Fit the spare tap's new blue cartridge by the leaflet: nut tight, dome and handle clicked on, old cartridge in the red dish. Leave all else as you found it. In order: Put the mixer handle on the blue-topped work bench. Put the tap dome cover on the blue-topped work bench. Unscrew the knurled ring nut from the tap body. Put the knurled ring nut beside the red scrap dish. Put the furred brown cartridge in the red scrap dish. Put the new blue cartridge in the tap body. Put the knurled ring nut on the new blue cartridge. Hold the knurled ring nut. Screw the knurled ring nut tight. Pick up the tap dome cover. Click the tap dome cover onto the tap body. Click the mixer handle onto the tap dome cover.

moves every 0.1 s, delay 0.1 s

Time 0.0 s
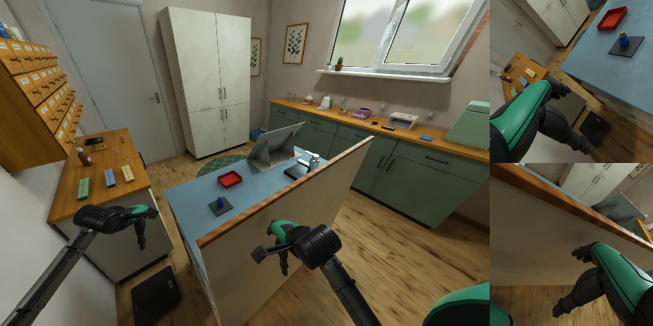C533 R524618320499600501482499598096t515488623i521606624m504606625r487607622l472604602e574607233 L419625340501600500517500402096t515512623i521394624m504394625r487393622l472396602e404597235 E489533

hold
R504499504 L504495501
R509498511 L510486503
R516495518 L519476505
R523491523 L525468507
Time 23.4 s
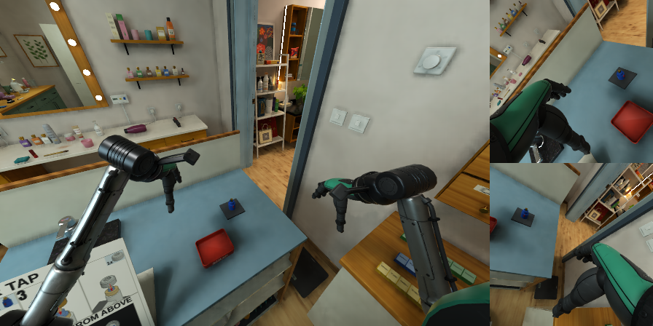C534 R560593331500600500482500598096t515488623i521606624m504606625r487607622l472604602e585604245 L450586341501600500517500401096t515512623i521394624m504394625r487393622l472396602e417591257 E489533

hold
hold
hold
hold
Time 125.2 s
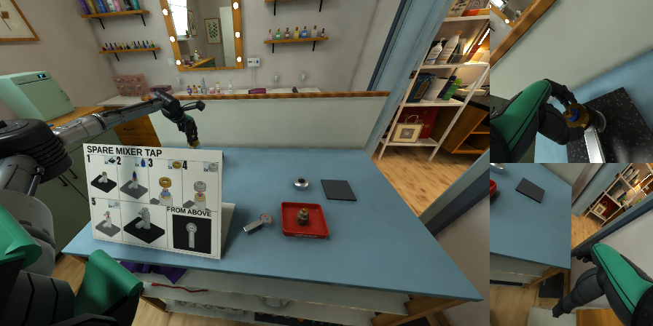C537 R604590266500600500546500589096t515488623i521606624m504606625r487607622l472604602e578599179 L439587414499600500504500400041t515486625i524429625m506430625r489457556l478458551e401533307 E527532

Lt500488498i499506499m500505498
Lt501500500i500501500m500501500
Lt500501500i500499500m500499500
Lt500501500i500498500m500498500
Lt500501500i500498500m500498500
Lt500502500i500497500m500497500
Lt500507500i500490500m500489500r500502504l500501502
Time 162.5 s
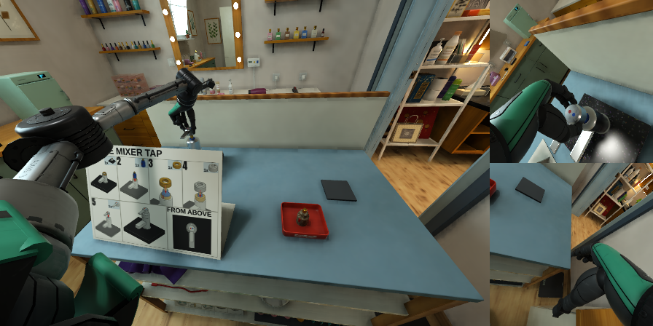C537 R604591266500600499546501589096t515488623i521606624m504606625r487607622l472604602e578599179 L438576413500600499579500438032t515478624i524431625m506431625r490458556l478458551e416532316 E527532

hold
hold
L501502497500502501500
L501503497500503501500
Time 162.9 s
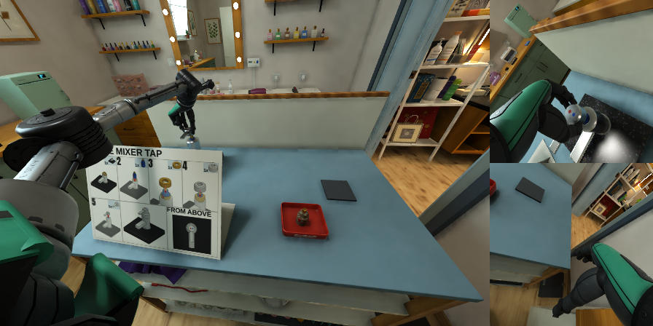C537 R604591266500600499546501589096t515488623i521606624m504606625r487607622l472604602e578599179 L438576413499600499578500437032t515478624i523431625m506431625r490457556l478458551e416532316 E527532

L501505496
L499506496
L499506497
L499506497
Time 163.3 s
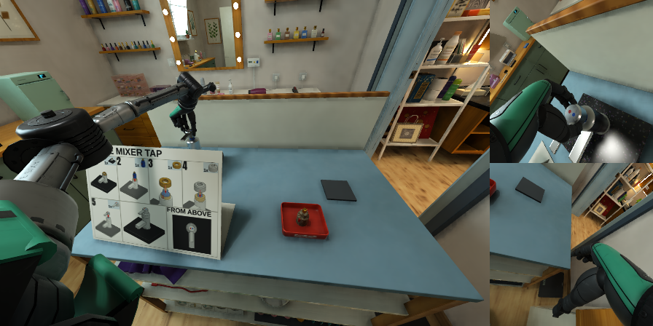C537 R604591266500600499546501589096t515488623i521606624m504606625r487607622l472604602e578599179 L439578413499600499577501436032t515479624i523431625m506431625r490457556l478458551e415533316 E527532

L499507497
L499507497
L499507497
L498506497
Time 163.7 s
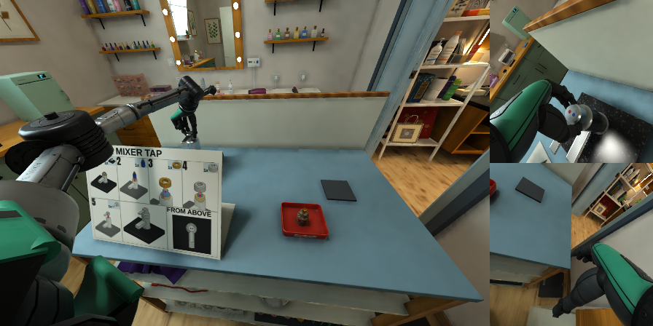C537 R604591266500600499546501589096t515488623i521606624m504606625r487607622l472604602e578599179 L439581413499600499577501436032t515479624i523431625m506431625r490457556l478458551e415534316 E527532

L498506497
hold
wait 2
L498507497t502472492i499515496m500512496r500500501
L498509497t503464487i498519494m500516494
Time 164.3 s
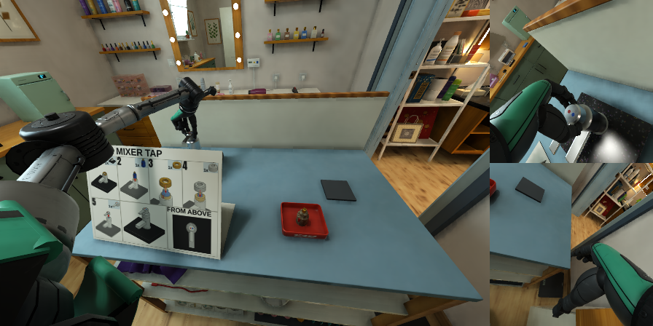C537 R604591266500600499546500589096t515488623i521606624m504606625r487607622l472604602e578599180 L439581414499600500577501436032t515478624i523431625m506432625r490457556l478458551e415534316 E527532

L499510497t503464487
L499510497t503462486i498520493m500518494
L498511497r500500499
L498512497
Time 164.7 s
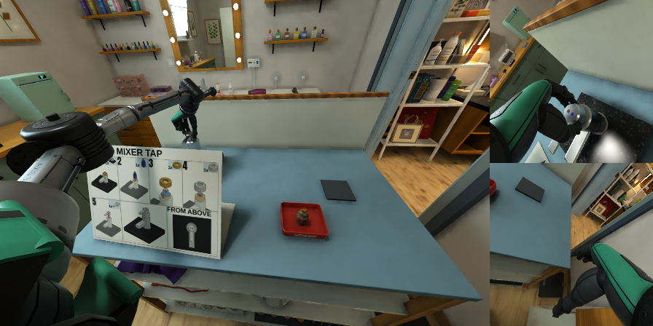C537 R604591266500600499546500589096t515488623i521606624m504606625r487607622l472604602e578599180 L439582414499600501577501436030t515477624i524432625m506432624r490457556l478458551e415535316 E527532

hold
hold
L498510497t503471491i497515496m499513496
L498509497t501490498i499505499m500505499
L498507497t500501500i500499500m500499500
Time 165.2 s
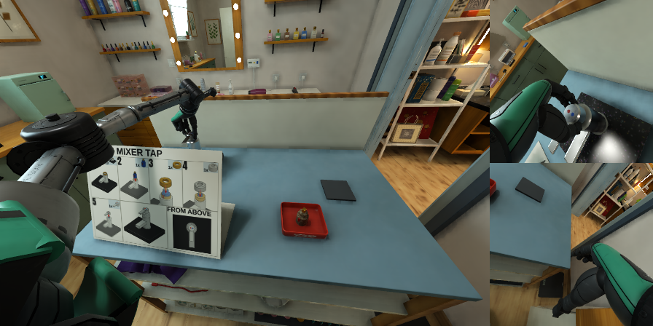C537 R604591266500600499546500589096t515488623i521606624m504606625r487607622l472604602e578599180 L439582414499600501577501436030t515478624i524432625m506432625r490457556l478458551e415535316 E527532

L498506497t500501500
L498503497t500501500i500498500m500498500
L499499496t500501500i500498500m500498500
L499497496t500504500i500494500m500494500r500501502l500501501
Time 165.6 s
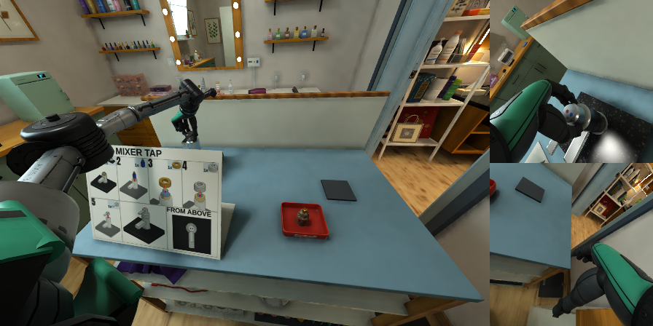C537 R604591266500600499546501589096t515488623i521606624m504606625r487607622l472604602e578599179 L439583413499600499577501436035t515481624i525431625m506430625r490457556l478458551e415535315 E527532

L499495497t500510500i500489500m500489500
L500487497t500514500i499485500m500485500r500502506l501502505
L502479495i499486500m500486500r500501504l501501503
L510472486500502499500l501501506
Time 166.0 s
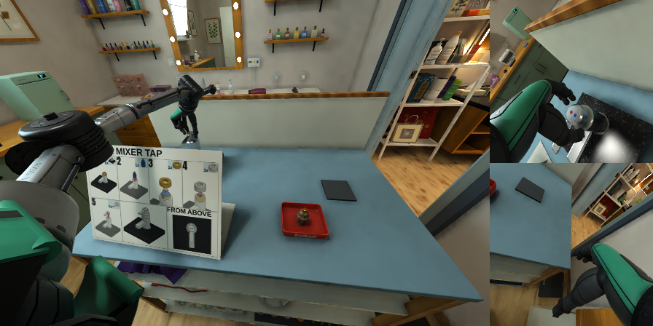C537 R604591266500600499546501589096t515488623i521606624m504606625r487607622l472604602e578599179 L439578413499600500577501436060t515492624i524417625m506417625r490459560l478460554e415534316 E527532

L518468476500503499500r500500502
L524467471500504500500l500501504
L527470469500504500500r500500502
L527472469499504500500r500500502l500500501e516490507
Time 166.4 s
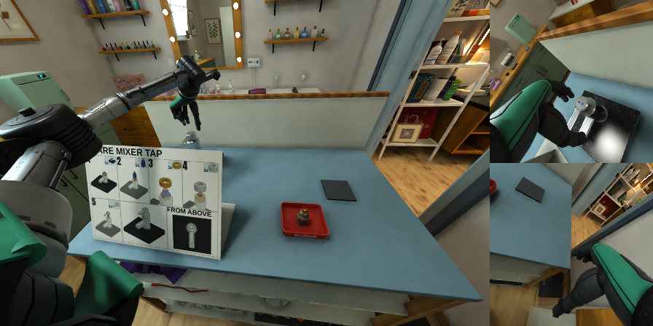C537 R604591266500600499546500589096t515488623i521606624m504606625r487607622l472604602e578599179 L449563403499600501573501432069t515496624i524411625m506411625r490459563l479461559e412530313 E527532

L525475471499504499500r500500502e518488508
L518485478r500500502e517494508
L511496485500502499500
L505504491499501500500
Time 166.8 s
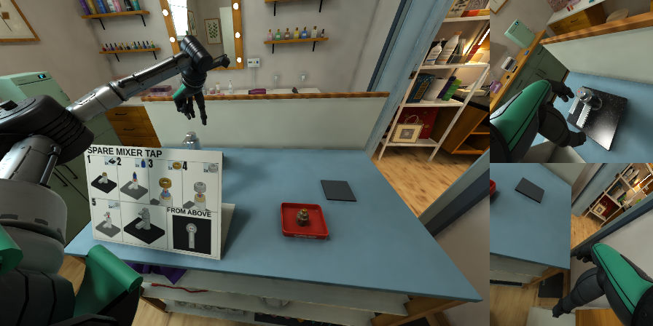C537 R604590266500600499546501589096t515488623i521606624m504606625r487607622l472604602e578599179 L456556394499600501571501429070t515496624i524411625m506411625r490459565l479461560e411526313 E527532

hold
hold
hold
hold
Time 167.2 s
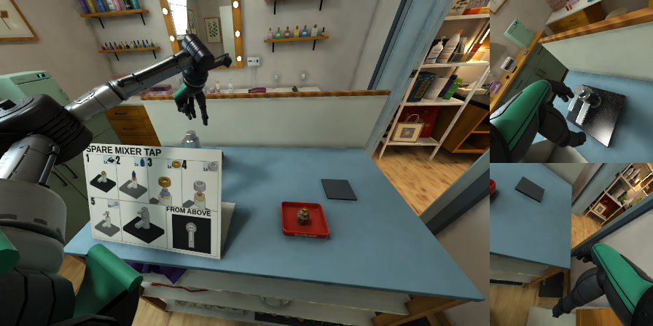C538 R604590266500600499546501589096t515488623i521606624m504606625r487607622l472604602e579599179 L457556393499600500570500429070t515496624i524411625m506411625r490459566l479461560e411527312 E527532

hold
hold
hold
hold
